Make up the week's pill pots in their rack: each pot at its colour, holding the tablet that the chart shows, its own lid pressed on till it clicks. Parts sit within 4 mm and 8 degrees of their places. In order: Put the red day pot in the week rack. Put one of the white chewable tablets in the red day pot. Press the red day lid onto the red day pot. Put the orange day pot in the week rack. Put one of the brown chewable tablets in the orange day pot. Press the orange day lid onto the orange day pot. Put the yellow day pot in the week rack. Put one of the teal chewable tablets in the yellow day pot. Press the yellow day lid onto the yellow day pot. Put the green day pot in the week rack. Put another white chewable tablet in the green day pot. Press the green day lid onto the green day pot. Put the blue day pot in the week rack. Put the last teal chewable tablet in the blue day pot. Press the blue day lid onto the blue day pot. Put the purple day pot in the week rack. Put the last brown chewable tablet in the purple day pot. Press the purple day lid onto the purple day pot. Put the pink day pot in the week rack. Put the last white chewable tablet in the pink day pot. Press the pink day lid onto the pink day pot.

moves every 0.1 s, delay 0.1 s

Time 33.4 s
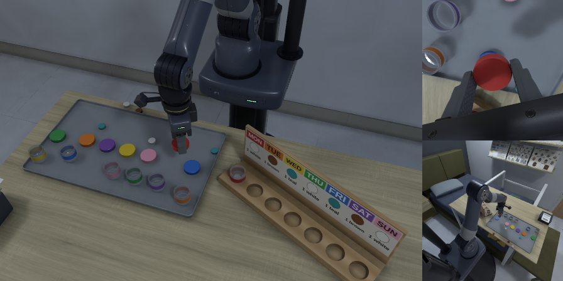C548 R480694417500600500477500597045e503583479

R544487485
R546492484
R546500484
R545508485
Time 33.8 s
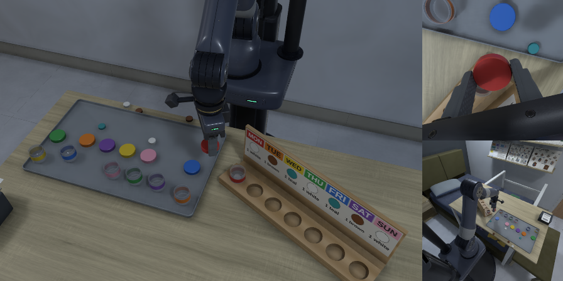C548 R499689410499600500477500597045e511582479

R538519487
R528527490
R516527495
R505521499
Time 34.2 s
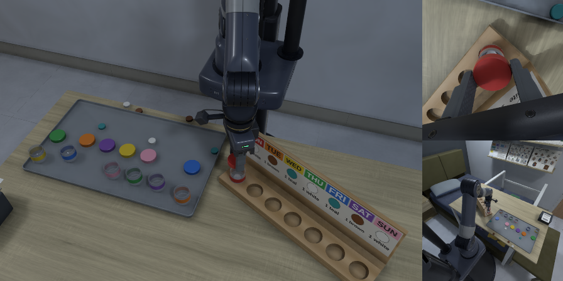C548 R514698405499600500477499597045e517586472

R500511501
R499503501
hold
hold
hold
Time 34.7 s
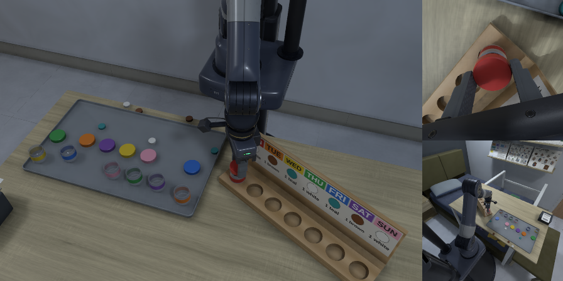C548 R515703404500600500477500597045e517588468

hold
R499499501
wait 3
R499503501
R499507501
R499509501
R499509501
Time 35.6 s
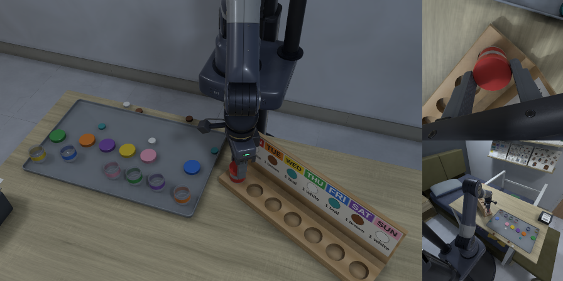C548 R515704404500600500477500597045e517588468

R500508501
R500507501
R500507501
R500510501
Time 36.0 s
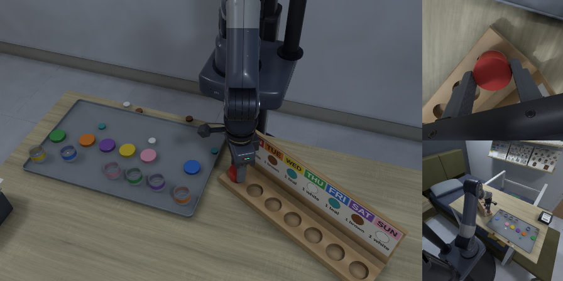C548 R515707404500600500477500597045e517590466

hold
hold
hold
R499500501
R499494501
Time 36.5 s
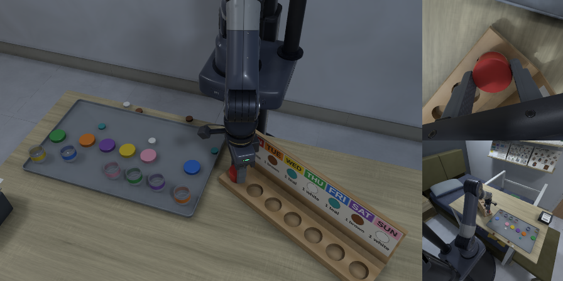C548 R515708404500600500477500597045e517590465

R500494501
R500496501
hold
hold
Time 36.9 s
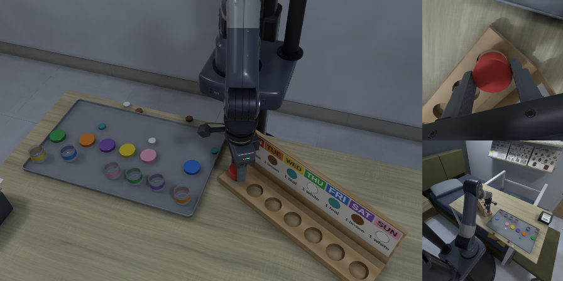C548 R515707405500600500477500597045e517589466

R500502501
R500505501500500500514
R499504501500500500505
R499501501
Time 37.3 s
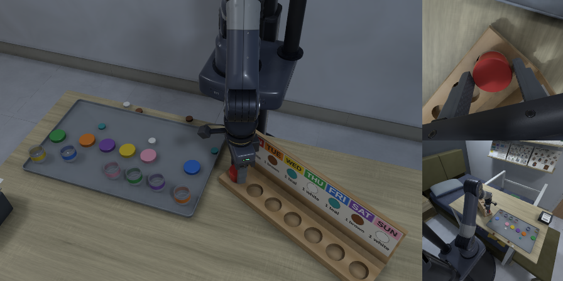C548 R515708405500600500477500597056e517590465

hold
hold
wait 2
R499486501
R497473500
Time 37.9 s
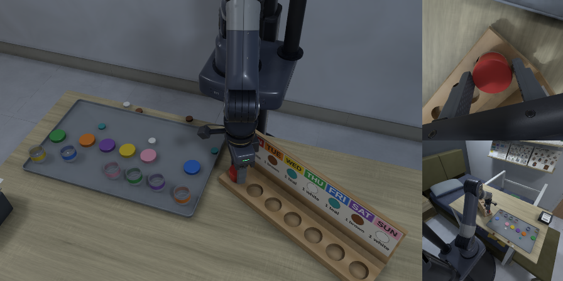C548 R515708405500600500477500597050e517590465

R487467495
R475469491
R463476486
R456488484500500500508
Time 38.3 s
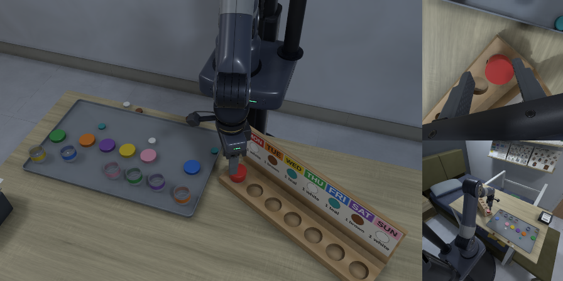C548 R507694402500600500477500597050e515586471

R453500483
R454509483
R460519485
R466525488
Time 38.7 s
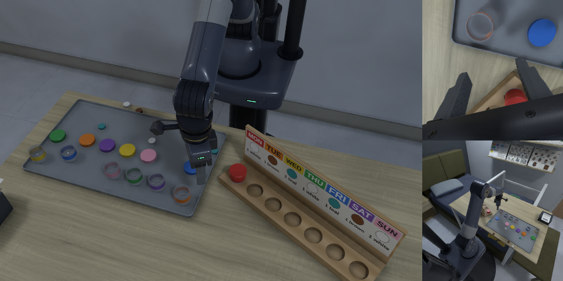C548 R488696394500600500477500597058e506591465

R478525492
R489521496
R496512500
R499503501
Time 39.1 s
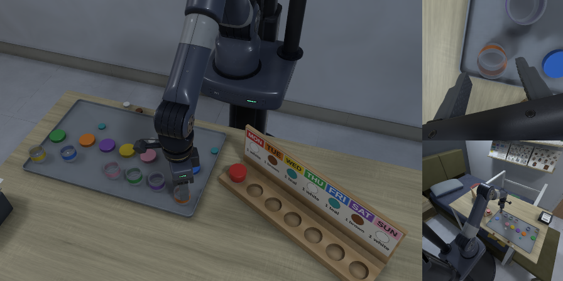C548 R479706391500600500477500597058e500598458

hold
hold
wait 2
R500506501
R499513501
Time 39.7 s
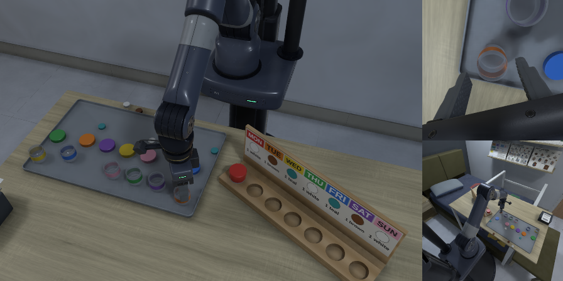C548 R479706391500600500477500597058e500599457

R499515501
R499513501500500500478
R500508501
hold
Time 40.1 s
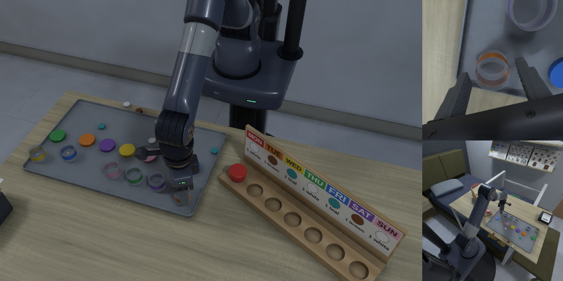C548 R479712391500600500477500597053e499601455

hold
hold
R500490501
R500480501499500500496
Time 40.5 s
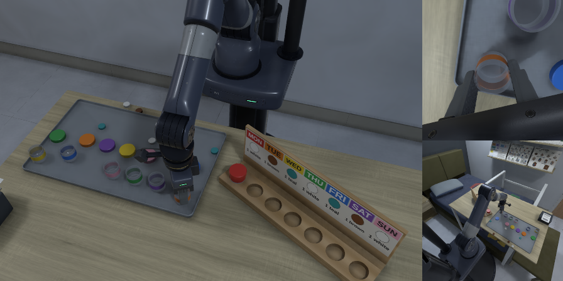C548 R479713391500600500477500597040e499602455

R500475501
R500477501
R499486501
hold
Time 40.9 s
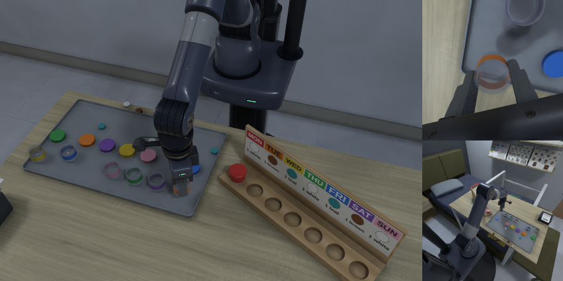C548 R479703391500600499477501597040e500598459

hold
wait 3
R508485501
R517471501
R531467502
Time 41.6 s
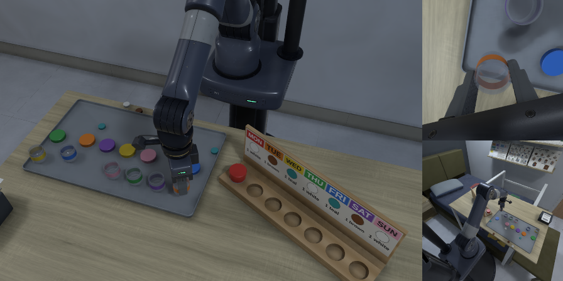C548 R481699391500600499477500597040e502594462

R543473503
R552481502
R555489503
R554500503
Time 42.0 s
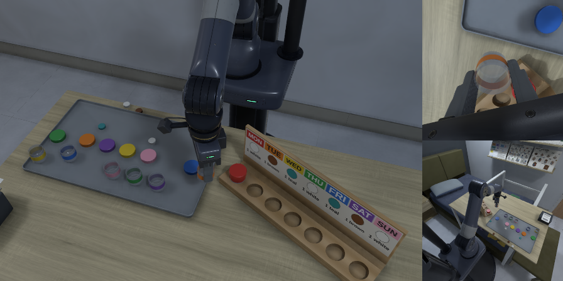C548 R501689391499600499477500597040e512589466

R553509504
R546521506
R536530508
R520531506
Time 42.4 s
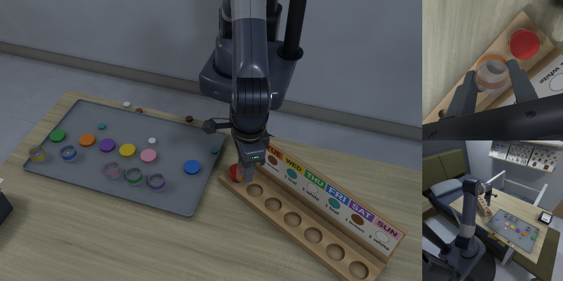C548 R522695393499600500477500597040e521591464

R507525503
R500514502500500499500
hold
R499499501
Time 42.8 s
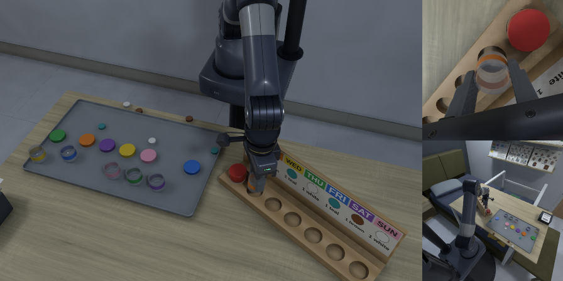C548 R526704394500600500477500597040e522593461

hold
hold
R499502500
R499505500
R499509501
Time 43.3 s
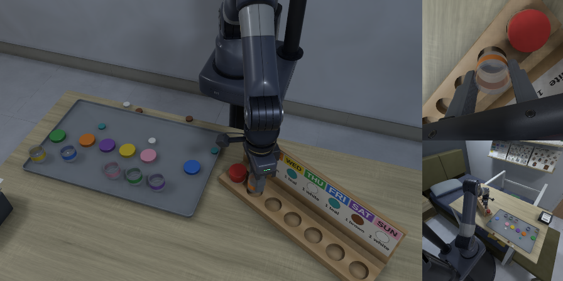C548 R525704394500600500477500597040e522593461

R499511502
R499512501
R499509500
R499505501
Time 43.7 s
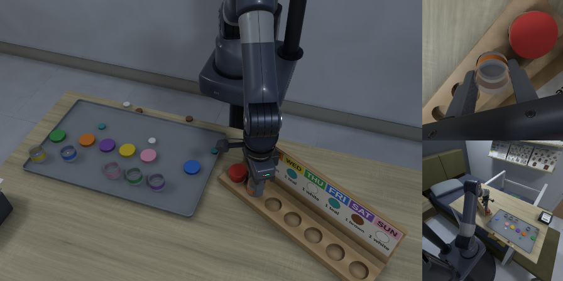C548 R525709394500600500477500597040e522595459

hold
hold
R500500501500500500514
R500500501500500500506
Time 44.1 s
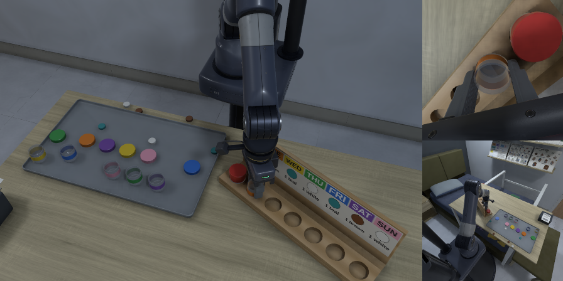C548 R525710394500600500477500597040e522596458

hold
hold
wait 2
R499485501
R498471502500501500500
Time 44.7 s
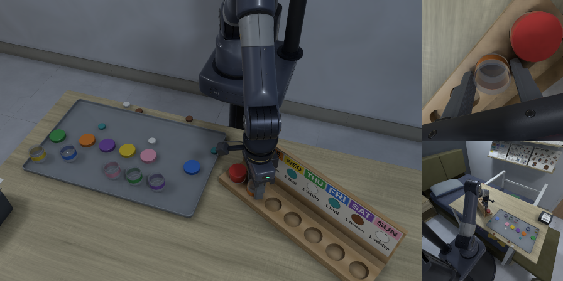C548 R525711394500600500477500597046e522596458

R493466506500506500500
R488471511500512500500
R482476516500516500500
R478481519500518500494
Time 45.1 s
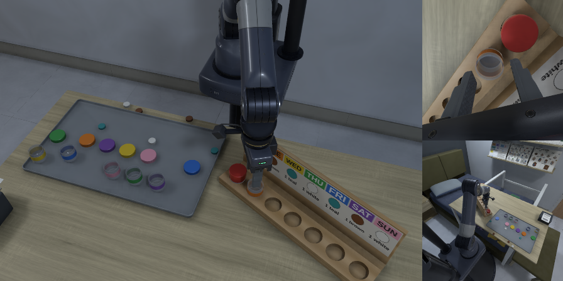C548 R522697397500600499489501599046e519588468

R476485522501519500500
R475489523501518500500
R475492523500518500500
R475493524500519500500
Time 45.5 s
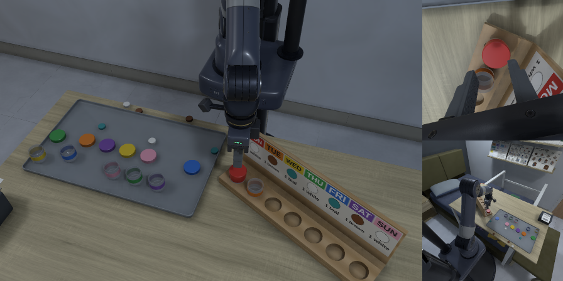C548 R511691406500600500516500599040e515583477

R475495524500518500500
R475498524500518500500
R475499525500518500500
R475500525500518500500
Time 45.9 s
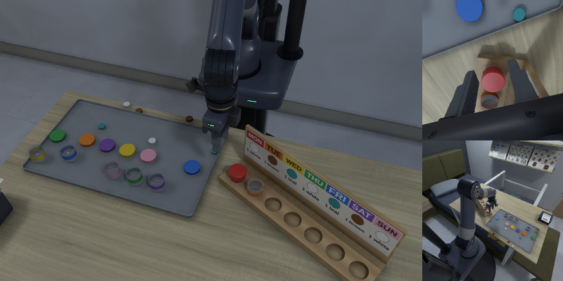C548 R501690416500600499543500590040e512580484

R476501524501518500500
R475501525501519500500
R476500525500518501500
R476501525500518501500
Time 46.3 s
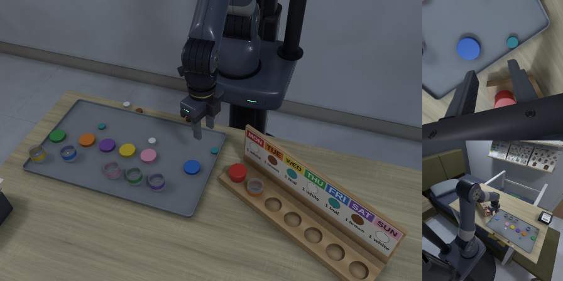C548 R490690427500600500566500575040e509578491

R475501525500518500500
R475501524500518500500
R476501524501519500500
R476501524501519500500
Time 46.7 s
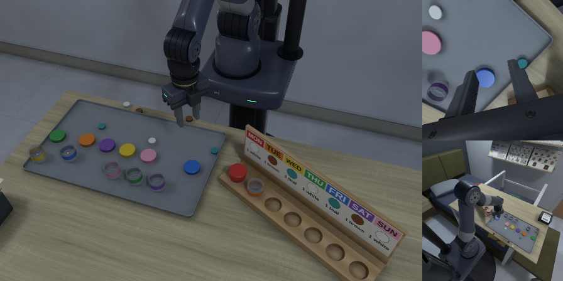C548 R479691437500600500584500554040e507576496

R475501524500518500500
R475502524500518501500
R475503525500518501500
R476503524500518500500
